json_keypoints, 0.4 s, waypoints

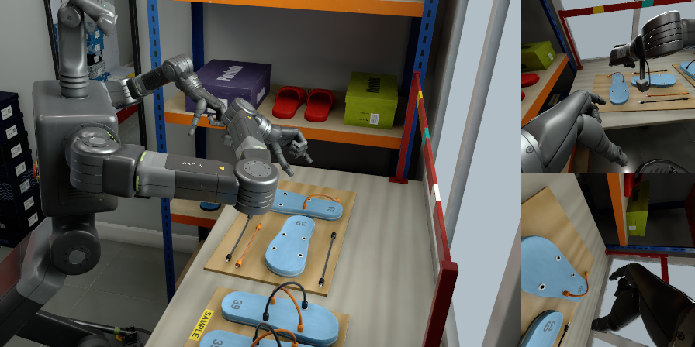R 570 -108 154, 39 -60 -69, 84 55 0, 58, tips 15 -2 124, 15 99 125, 6 44 74, -10 40 66, -22 39 60. L 391 114 188, -19 -46 -87, -93 37 0, 72, tips 15 12 123, 15 -105 124, 6 -43 74, -10 -40 66, -22 -39 59. Base. Camera -29 -1215 766, 36 82 -45, 92 -39 3
{"right": {"points": [523.5, -35.3, 237.0, 537.9, -129.0, 153.9, 602.9, -86.6, 153.6], "thumb": [15.5, -1.5, 124.3], "index": [15.2, 98.6, 125.2], "middle": [6.4, 43.5, 74.3], "ring": [-9.8, 40.0, 65.9], "little": [-21.6, 39.2, 59.6]}, "left": {"points": [413.5, 169.7, 291.7, 348.5, 131.3, 187.8, 433.6, 97.2, 187.6], "thumb": [15.2, 12.3, 123.0], "index": [14.9, -105.4, 123.6], "middle": [6.0, -43.3, 74.5], "ring": [-10.2, -39.9, 66.3], "little": [-21.6, -39.4, 59.4]}, "base": [0.0, 0.0, 0.000]}

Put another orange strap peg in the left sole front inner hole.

{"right": {"points": [572.8, -40.5, 249.6, 575.2, -116.3, 153.7, 619.4, -100.3, 153.7], "thumb": [15.5, 20.6, 124.4], "index": [15.2, 77.7, 125.1], "middle": [6.3, 43.6, 73.8], "ring": [-9.8, 40.0, 65.7], "little": [-21.1, 38.9, 59.6]}, "left": {"points": [413.8, 170.0, 291.6, 348.4, 131.7, 187.8, 434.1, 97.4, 187.5], "thumb": [15.1, 12.0, 123.1], "index": [14.8, -105.7, 124.2], "middle": [6.2, -43.2, 74.3], "ring": [-10.2, -39.9, 66.7], "little": [-21.4, -39.5, 59.4]}, "base": [0.4, 0.4, 0.000]}
